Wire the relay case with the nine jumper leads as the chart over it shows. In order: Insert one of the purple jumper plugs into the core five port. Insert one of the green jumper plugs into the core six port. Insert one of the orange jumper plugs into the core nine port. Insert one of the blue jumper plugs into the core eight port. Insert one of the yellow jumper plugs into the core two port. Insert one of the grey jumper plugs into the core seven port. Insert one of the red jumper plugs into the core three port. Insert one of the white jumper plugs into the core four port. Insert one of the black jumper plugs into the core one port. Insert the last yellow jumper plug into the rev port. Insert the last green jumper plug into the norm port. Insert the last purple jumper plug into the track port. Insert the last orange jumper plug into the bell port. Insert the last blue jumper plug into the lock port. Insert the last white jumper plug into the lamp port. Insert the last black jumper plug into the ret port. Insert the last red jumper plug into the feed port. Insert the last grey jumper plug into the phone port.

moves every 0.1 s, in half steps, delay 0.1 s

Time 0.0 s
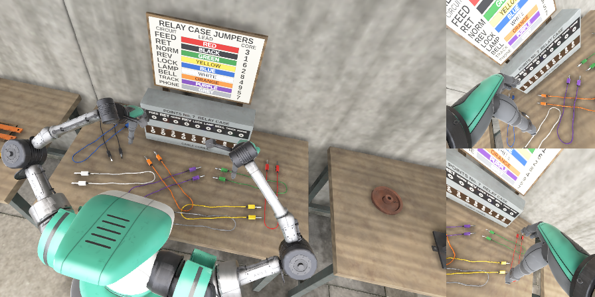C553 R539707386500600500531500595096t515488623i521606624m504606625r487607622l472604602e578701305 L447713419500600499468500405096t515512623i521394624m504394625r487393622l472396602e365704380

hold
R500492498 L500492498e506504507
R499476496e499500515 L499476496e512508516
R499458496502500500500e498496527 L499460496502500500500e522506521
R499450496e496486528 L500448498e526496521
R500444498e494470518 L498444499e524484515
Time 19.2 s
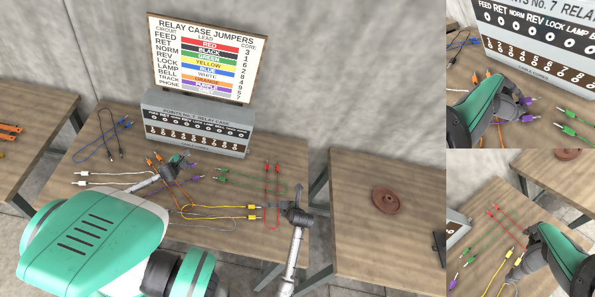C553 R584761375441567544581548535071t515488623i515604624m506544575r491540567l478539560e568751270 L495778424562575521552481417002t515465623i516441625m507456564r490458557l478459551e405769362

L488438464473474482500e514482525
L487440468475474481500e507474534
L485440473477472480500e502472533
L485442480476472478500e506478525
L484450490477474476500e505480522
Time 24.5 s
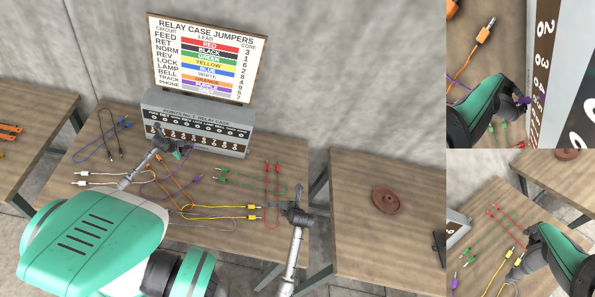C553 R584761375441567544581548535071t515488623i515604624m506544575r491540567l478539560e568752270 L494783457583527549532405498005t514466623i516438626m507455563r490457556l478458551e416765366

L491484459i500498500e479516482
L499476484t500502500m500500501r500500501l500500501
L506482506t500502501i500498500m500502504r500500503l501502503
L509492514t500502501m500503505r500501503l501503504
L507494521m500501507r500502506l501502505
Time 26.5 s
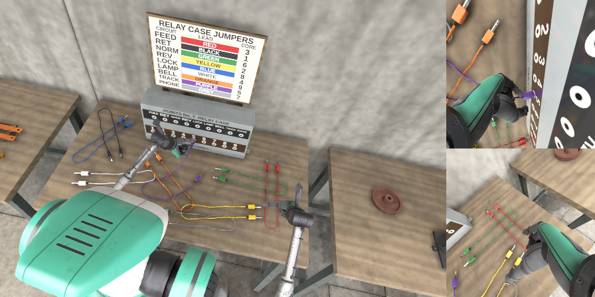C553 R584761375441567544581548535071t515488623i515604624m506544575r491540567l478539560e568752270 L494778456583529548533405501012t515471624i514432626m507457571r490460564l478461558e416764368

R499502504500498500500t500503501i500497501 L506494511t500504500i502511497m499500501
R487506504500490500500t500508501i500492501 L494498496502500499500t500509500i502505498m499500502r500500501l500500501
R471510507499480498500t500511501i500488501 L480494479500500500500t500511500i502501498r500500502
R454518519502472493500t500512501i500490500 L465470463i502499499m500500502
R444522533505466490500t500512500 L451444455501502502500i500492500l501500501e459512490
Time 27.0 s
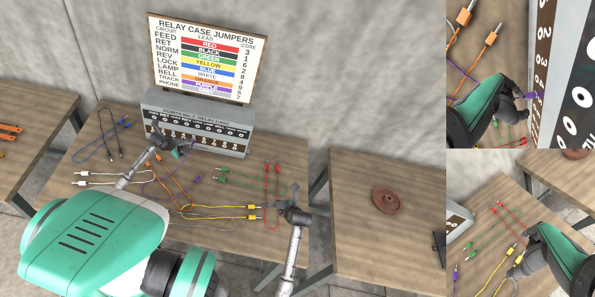C553 R580762376438568539578547542056t515497624i515592627m506544575r491540567l478539560e568752270 L492777454583529548533406501019t515480624i516435624m506457573r490460565l478461559e414765367

R437528550506464487500t500512500i500494499 L444424459502508506500i499491501e457500504
R437532565508466487500t500511500i500490500 L436424471503514509500i498493501e456490514
R438538575510468486500t500511500i500489500 L420450482505522515500i499496501e446490514
R440540579512468485500t500505500i500495500 L405476487507528521500e429490509
R438538581514468485500t501525496i502477496m500500497r500500498l501501498 L398490490510532524500
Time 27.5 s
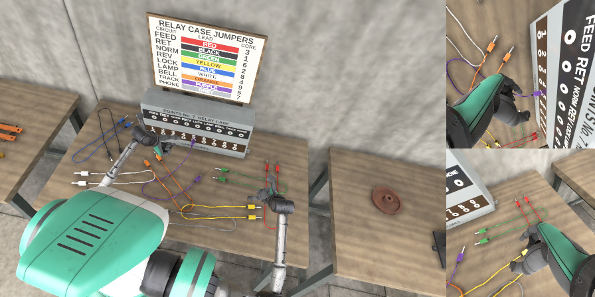C553 R564771390436573524566535567033t515514625i515580626m506544575r491540567l478539560e569753279 L475762445585535540540409494027t514483624i515424626m506457574r490460566l479461560e403766367

R436536582515468487500t499500500i500497500m500499500r499500500l501500500 L396492490512532523500
R437534578515468489500t500506499i500492499r499500500 L396494490512532523500
R440532574517468488500t499491501i498509501m500500501l500500501 L396494490514532523500
R445528569520468489500i499505500 L398492491515532520500
R446522560519468494500 L398494490515532520500
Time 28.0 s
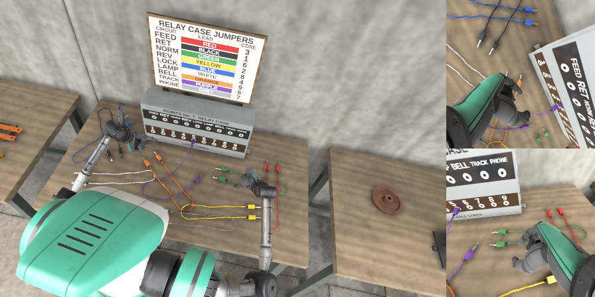C553 R549780409439578515546519587022t515521624i515572625m506543574r490540566l479539559e563759296 L449761442585549521553420471027t514483624i515424626m506457574r490460566l479461560e383763365

R450510546520470496500 L398494490517530520500
R456502533520472498500 L398494490519530519500
R465512522519476500500 L398494490518532517500
R475528513515480501500 L399494487518532517500e430474454
R485532507509488501500 L399494487520530515500e439478449
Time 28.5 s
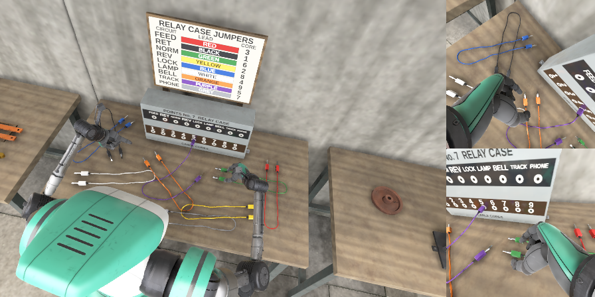C553 R538783419437577513523502597027t514518624i515576625m506543574r490540566l479539559e558761306 L422760439580560507553436444027t514483624i515424626m506457574r490460566l479461560e364758357

R496524501 L401494488521530514500
R499514498 L412496489520526510500
L430496492516522510500
L460498494508512506500
hold
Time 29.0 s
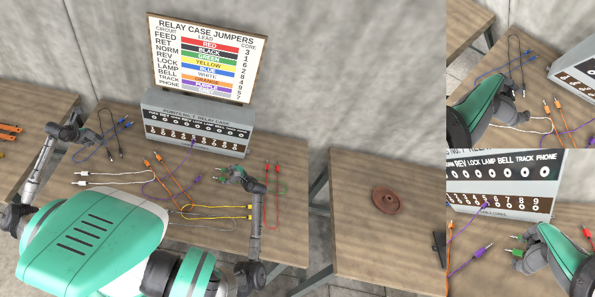C553 R536788419437576513519500598027t514518624i515576625m506543574r490540566l479539559e556763306 L400759436574567500544452424027t514483624i515424626m506457574r490460566l479461560e353755345

hold
L501500502500500500500
L500500500
hold
R499502503t501504500i500498500
R499520511t501510500i500492500
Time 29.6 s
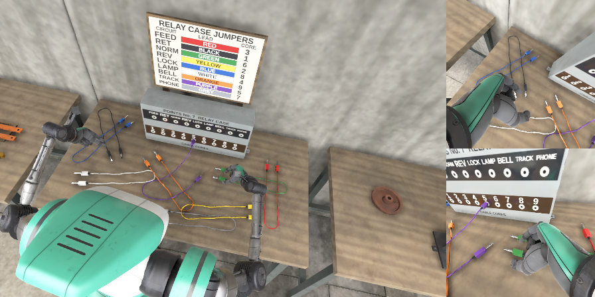C553 R536788419437576513519500598027t514518624i515576625m506543574r490540566l479539559e556763306 L399759436574567500543452424027t514483624i515424626m506457574r490460566l479461560e353755344

R497540518499498498500t500513500i500489500
R498548513t500511500i500489500
R498540507t500509500i501489500
R501524502t500503499i500496499
Rt500499500i500499500
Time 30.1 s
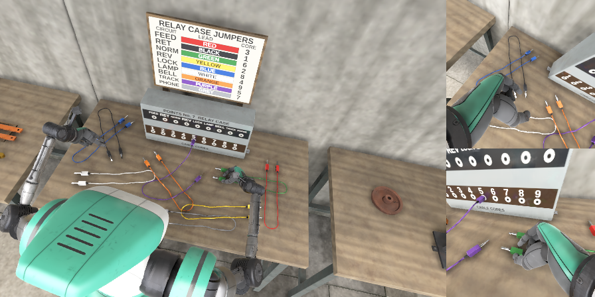C553 R536796422437577512518500598006t515532624i515563625m506543574r490540566l479539559e553764309 L399759436574567500543452424027t514483624i515424626m506457574r490460566l479461560e353755344

R500500500500500500500t500501500i500498500
Rt500509498i501491498m500500499r500501498l500500499
Rt502516495i503484495m500500497r500500497l500500497
Rt502519493i503482493l501500497
Rm500500497r500500497
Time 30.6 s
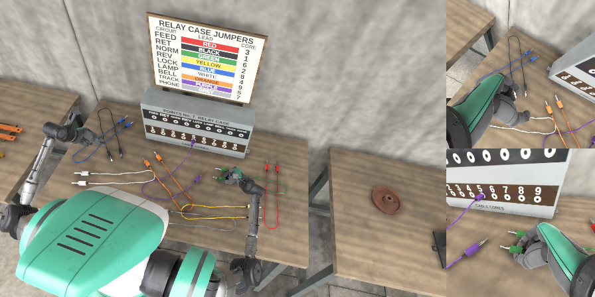C553 R536797422437577512518500598002t515534624i516560625m506544573r490540565l478539558e552764309 L399759436574567500543452424027t514483624i515424626m506457574r490460566l479461560e353755344

Ri503481493m500500497r500500497l501501498
Rm500500497l501501498
Rm500500497r500500497l500500498
Rm500500497l500500498
Rm500500497r500501497l500500498
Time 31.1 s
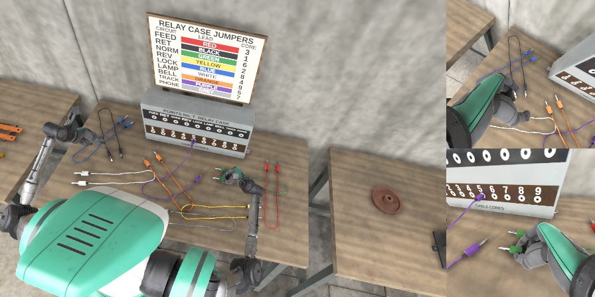C553 R536797422437577512518500598001t515535624i518559625m506544568r490540561l479540555e552764309 L399759436574567500543452424027t514483624i515424626m506457574r490460566l479461560e353755344

R500494500
R498470501498502501500t503517494m500500497r500501498l500501498
R496446501496506501500
R491444505488514502500
R485460507482524504500m500501499r500501499l500501499
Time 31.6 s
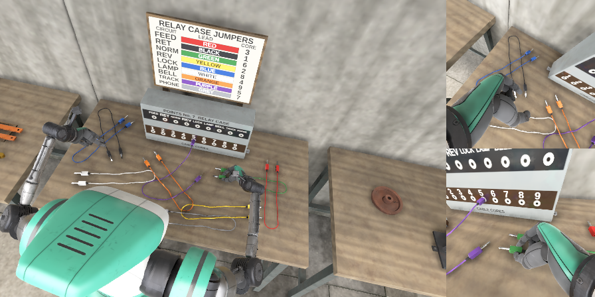C553 R535792422437577512520501598001t515535624i518559625m506544564r490541558l478541552e554763309 L399759436574567500543452424027t514483624i515424626m506457574r490460566l479461560e353755344

R480478511478530505500
R480486511477530508500
R480490511476530510500t504518493r500501499
R480492511476532510500
R478490511478532511500
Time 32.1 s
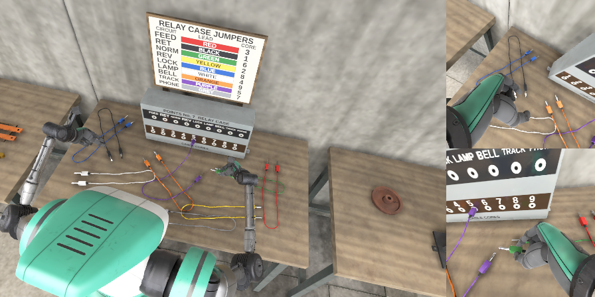C553 R531786425436575513542521588002t515535624i518559625m506545563r490542556l478542551e553762313 L399759436574567500543452424027t514483624i515424626m506457574r490460566l479461560e353755344

R480492511478532511500
R480492511479530513500
R480492511481530513500
R480492509482532514500
R480492509482532516500
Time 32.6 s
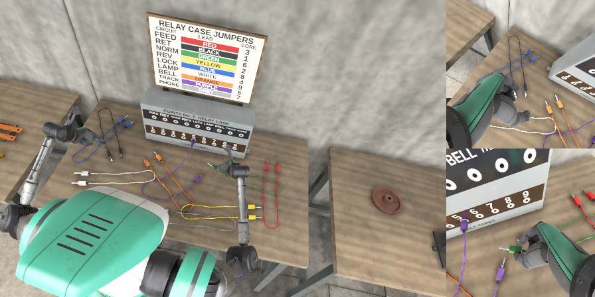C553 R526784428432571517560541568002t516535624i518559626m506545563r490542556l478542551e548762319 L399759436574567500543452424027t514483624i515424626m506457574r490460566l479461560e353755344

R482492508483532518500
R480492509485530518500t504517494i501481492
R480492509485530520500
R480492509485532520500
R480492509487532519500
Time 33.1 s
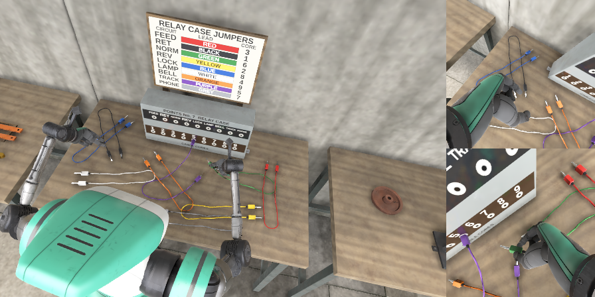C553 R520781431427562528568562540002t517535624i516559625m506545563r490542556l478542551e541762325 L399759436574567500543452424027t514483624i515424626m506457574r490460566l479461560e353755344

R482494508488532521500
R481494506490530522500
R479494507490530522500e485504505
R479492507492532521500e499500503
R479494507493532523500 L500498500
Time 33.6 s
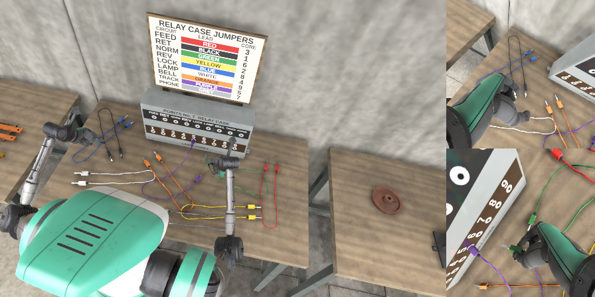C553 R516780433426553542563576517002t517535624i516559625m506545563r490542556l478542551e537763327 L399759436574567500543452424027t514483624i515424626m506457574r490460566l479461560e353755344

R479494507495532525500e497504497
R477494508497530524500e503502495
R479492507497530524500t501517494e506502494
R479494507497532524500e504504492
R479496507499532523500t500519493e496508493
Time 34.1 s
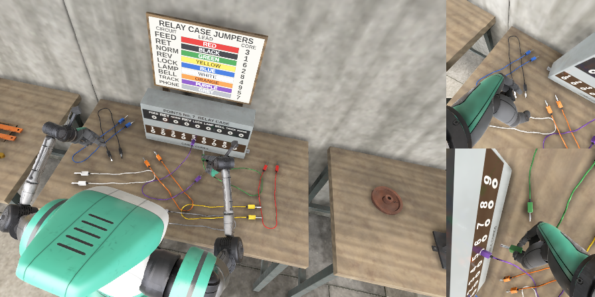C553 R510777436431540560548588497002t517535624i516559625m506545563r490542556l478542551e537763327 L399759436574567500543452424027t514483624i515424626m506457574r490460566l479461560e353755344

R481500513501530523500
R486512528502522518500
R494526540502516512500
R502524537502510506500
R504520526
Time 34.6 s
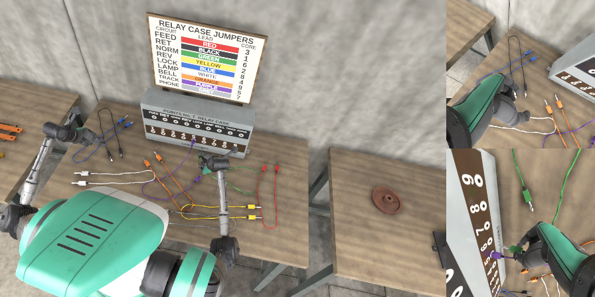C553 R507779442440528575530595489002t516535624i516559625m506545563r490542556l478542551e533765327 L399759436574567500543452424027t514483624i515424626m506457574r490460566l479461560e353755344

R502510514
hold
hold
hold
hold
R502500506504500501500
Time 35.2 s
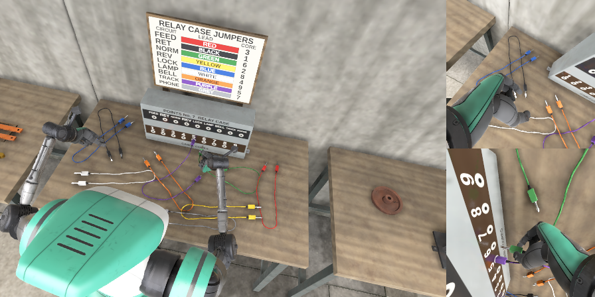C553 R507782446441528576529595488002t516535624i516559625m506545563r490542556l478542551e532764329 L399759436574567500543452424027t514483624i515424626m506457574r490460566l479461560e353755344

R502500512510500499500
R502502518512498498500
R503502522508498497500
R504500526504500499500
R505498528
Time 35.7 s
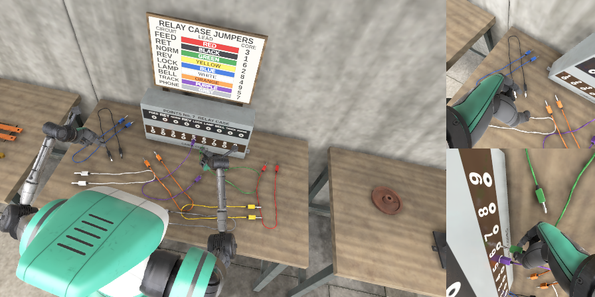C553 R508782450441523577530595495002t516535624i516559625m506545563r490542556l478542551e531763330 L399759436574567500543452424027t514483624i515424626m506457574r490460566l479461560e353755344

R504498526
R504498524
R503496516
R501498510
hold
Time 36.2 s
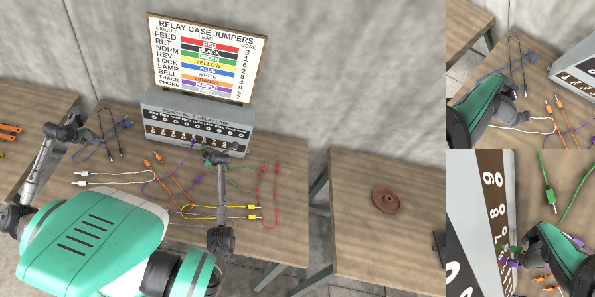C553 R509782455441523577530595495002t515535624i516559625m506545563r490542556l478542551e529760335 L399759436574567500543452424027t514483624i515424626m506457574r490460566l479461560e353755344

hold
R500498506
R501498508t502513496i503487495m500500502r500500502l500499501
R499498504t501502499i501498498m500500504r500498506l501499503
R499498498t501494501i500505500m500497508l501498507
R500496475t501492501i499505500m500499509r500499508l501499505
